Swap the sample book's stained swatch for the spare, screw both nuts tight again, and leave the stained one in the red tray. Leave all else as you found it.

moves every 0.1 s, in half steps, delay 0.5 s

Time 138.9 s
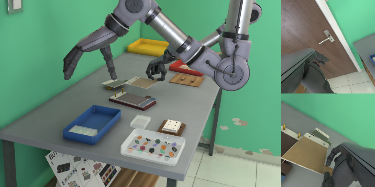C521 R527640666500600500424500565008t515529609i522559610m505545563r488543556l472540551e615549642 L471577483500600500600500500096t515512623i526395624m505394625r484394622l460398603e563571489

R457506443498498504500
R450506435496498503500
R448506434496498503500
R452508438498498504500
R468516457
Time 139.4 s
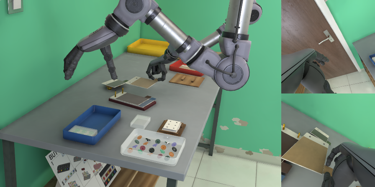C521 R525640663499600500424499565008t515529609i522559610m505545563r488543556l472540551e613552638 L471577484500600500600500500096t515512623i526395624m505394625r484394622l460398603e563571490

R484522479497500501500
R494516495
hold
hold
R499502502
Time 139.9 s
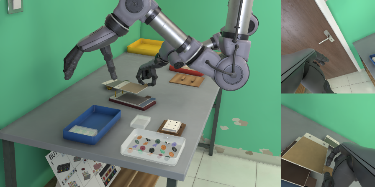C521 R512642647496600498423499564008t515529609i522559610m505545563r488543556l472540551e606561621 L471577483500600500600500500096t515512623i526395624m505394625r484394622l460398603e563571490

R498502499
hold
R499500497
R501500498
R504502497
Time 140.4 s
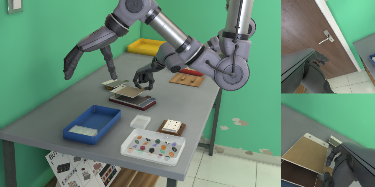C521 R511645645496600497423499564008t515529609i522559610m505545563r488543556l472540551e604562620 L471577483500600500600500500096t515512623i526395624m505394625r484394622l460398603e563571489

hold
R504502502
hold
R501500503
R499500502
R496502503
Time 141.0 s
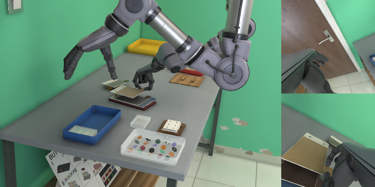C521 R511645645496600497423499564008t515529609i522559610m505545563r488543556l472540551e604562620 L471577483500600500600500500096t515512623i526395624m505394625r484394622l460398603e563571489

hold
R498502499
R499500497
R499500497
R499500497
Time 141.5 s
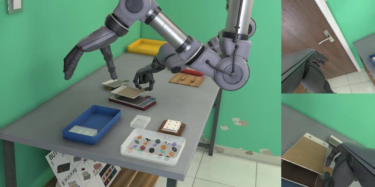C521 R511645645496600497423499564008t515529609i522559610m505545563r488543556l472540551e604562620 L471577483500600500600500500096t515512623i526395624m505394625r484394622l460398603e563571489

R502502496
R503502499
hold
R503502504
R502504501
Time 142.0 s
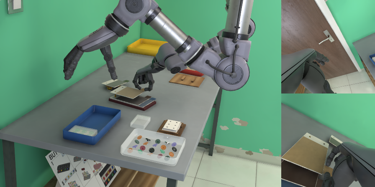C521 R511646645496600497423499564008t515529609i522559610m505545563r488543556l472540551e604562620 L471577483500600500600500500096t515512623i526395624m505394625r484394622l460398603e563571489

R500504500
R498506499
R497506501
hold
hold
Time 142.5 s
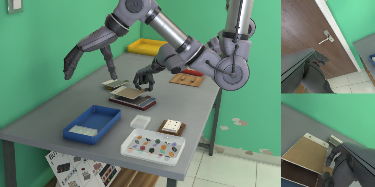C521 R511646645496600497423499564008t515529609i522559610m505545563r488543556l472540551e604562620 L471577483500600500600500500096t515512623i526395624m505394625r484394622l460398603e563571489

hold
R501506498
R501512498
R499514497
R498514499
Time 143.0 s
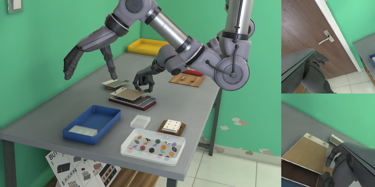C521 R511648645496600497423499564008t515529609i522559610m505545563r488543556l472540551e603562620 L471577483500600500600500500096t515512623i526395624m505394625r484394622l460398603e563571489

R500514500
R500514500
hold
hold
hold
Rt501508497i499492496
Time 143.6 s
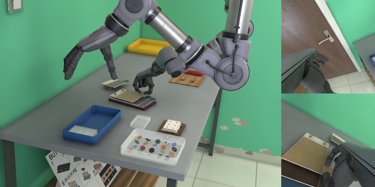C521 R511651645496600497423499564008t515529609i522559610m505545563r488543556l472540551e602563620 L471577483500600500600500500096t515512623i526395624m505394625r484394622l460398603e563571489

Rt500499500i500499500
Ri500501500
Rt500499500
Rt500498500i500502500
Rt500497500i500506500m500499504r500499504l500499503
Rt500494499i501508499m500498507r500498506l500499504
Rt500497499m500498508r500498508l500499504
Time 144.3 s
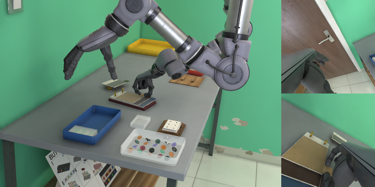C521 R511652645496600497423499564008t515528609i522558611m505545563r488543556l472540551e601564620 L471577483500600500600500500096t515512623i526395624m505394625r484394622l460398603e563571489

Rt500499500m500500506l500499504
Rt500502500m500501504r500500504l500499504
R500492500m500501503r500500502l500499504
R500476500t500501500
R499458506l500499501
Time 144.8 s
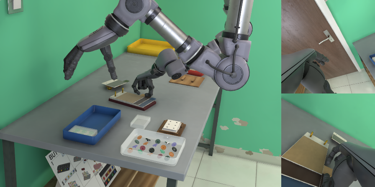C521 R511652645496600497423499564016t515524608i523566610m505543569r489541562l472539555e601564620 L471577483500600500600500500096t515512623i526395624m505394625r484394622l460398603e563571489

R496442513500502500500
R484444532503502499500
R471460559503504499500
R459478582501504498500
R456490592502504496500
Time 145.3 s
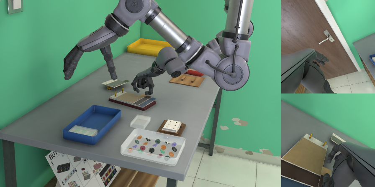C521 R511647645496600497423499564015t515525608i523567610m505544574r489540565l473538559e603562620 L471577483500600500600500500096t515512623i526395624m505394625r484394622l460398603e563571489

R456496592504506497500
R456500592504506497500
R458500589502506496500
R458498589
R467502571503504499500
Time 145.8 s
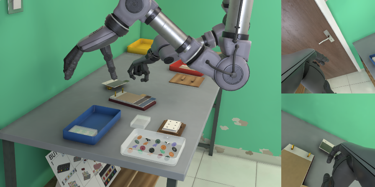C521 R503638662497600498425499566015t515525608i523567610m505544574r489540566l473537559e599561636 L471577484500600500600500500096t515512623i526395624m505394625r484394622l460398603e563571489

R477510551503504499500
R488514530
R494506513
hold
hold
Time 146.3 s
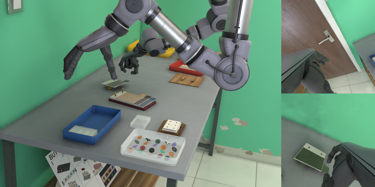C521 R493638684499600499428500570015t515525608i523567610m505544574r489540566l473537559e585560650 L471577484500600500600500500096t515512623i526395624m505394625r484394622l460398603e563571489

hold
hold
hold
R503502499
hold
hold
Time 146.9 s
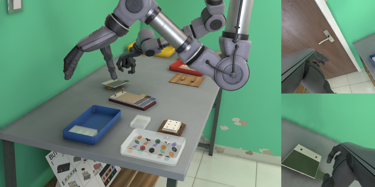C521 R491640688500600500429500570015t515525608i523567610m505544574r489540566l473537559e581561651 L471577483500600500600500500096t515512623i526395624m505394625r484394622l460398603e563571489

hold
R497518501
R497536501
R498546499
R500542500
R500534500
R500524500500502500500
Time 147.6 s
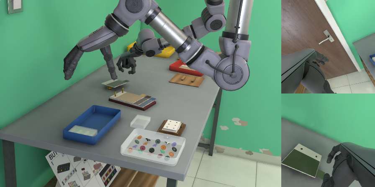C521 R491640688500600500429500570015t515525608i523567610m505544574r489540566l473537559e581561650 L471577483500600500600500500096t515512623i526395624m505394625r484394622l460398603e563571489

R500514500
hold
R500500500
hold
hold
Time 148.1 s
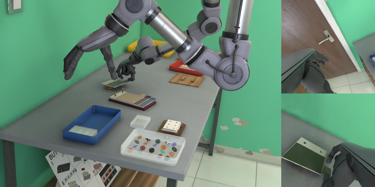C521 R491651688500600500429500570015t515525608i523567610m505544574r489540566l473537559e575564645 L471577483500600500600500500096t515512623i526395624m505394625r484394622l460398603e563571489

hold
Rt500503500i500497500
Rt500505500i499495500
hold
Ri499495500
Ri499495500
Rt500501500i499495500
Rt500500499i500498499
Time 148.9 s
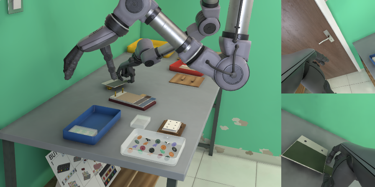C521 R491652688500600500430500571012t515527609i523565610m505544574r489540566l473537559e575564645 L471577483500600500600500500096t515512623i526395624m505394625r484394622l460398603e563571489

Rt501503498i500498498m500500499r500500499l500500499
Rt501506497i500495497m500500497r500500498l500500498
Rt501507498i500494498r500500497l500500497
Rt501507498m500500497r500500497
Rt501508497i499493497m500500497r500500497l500501498
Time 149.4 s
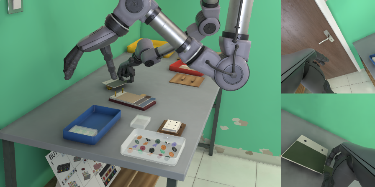C521 R491652688500600500430500571007t515529609i522559610m505544574r489540566l473537559e575564645 L471577483500600500600500500096t515512623i526395624m505394625r484394622l460398603e563571489

Rt501509497i499492496m500500497r500501498l500501498
Rt501510496i499491495m500500497r500501498
R500496500
R499486502t501511495i499490495m500500498r500501498l500501498
R500472500t502512495i499489494
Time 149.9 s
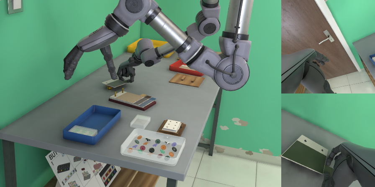C521 R491652688500600500430500571007t515530609i522559610m505544570r489540562l473538556e575564645 L471577483500600500600500500096t515512623i526395624m505394625r484394622l460398603e563571489

R499460497
R501452480500498500500t502513494i499488493m500501498r500500499
R502448456500494500500
R503460432500492500500t502515493i499487492r500500498l500500499
R502478414500490500500
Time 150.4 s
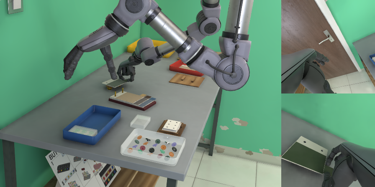C521 R491649688500600500430500571007t515530609i522559610m505544566r488542559l473539553e577564646 L471577483500600500600500500096t515512623i526395624m505394625r484394622l460398603e563571489

R502496416500492500500t503516493i499486492m500500499r500501498l500501498
R501506431498494499500
R500506460498496499500
R498502481
hold
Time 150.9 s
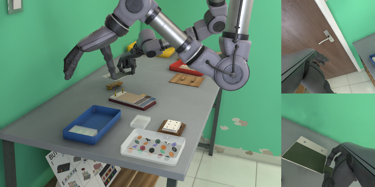C521 R491638676500600501426499567007t515530609i522559610m505545565r488542557l472539552e585563644 L471577484500600500600500500096t515512623i526395624m505394625r484394622l460398603e563571489

hold
hold
hold
R511502487
R523506471
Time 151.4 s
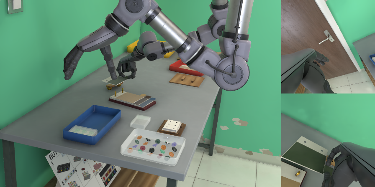C521 R491639665500600500424500565007t515530609i522560610m505545564r488543556l472540551e587565636 L471577483500600500600500500096t515512623i526395624m505394625r484394622l460398603e563571489

R534510454499500497500
R539510448
R537510447
R537516453498500499500
R522520469
R509520487
R504514497
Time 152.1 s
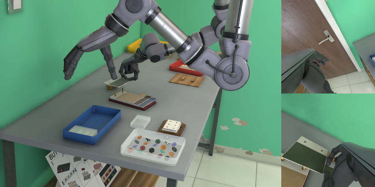C521 R496640659501600500424501565007t515530609i522560610m505545564r488543556l472540551e592566629 L471577483500600500600500500096t515512623i526395624m505394625r484394622l460398603e563571489

R502506501
hold
R496500503
R496500500
R496502498
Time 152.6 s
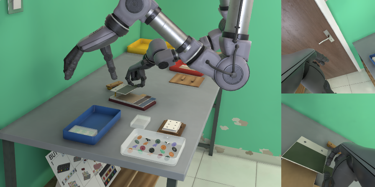C521 R503645650502600499424502565007t515530609i522560610m505545564r488543556l472540551e596565623 L471577483500600500600500500096t515512623i526395624m505394625r484394622l460398603e563571489

R500502496
hold
R503500499
R504502500
hold
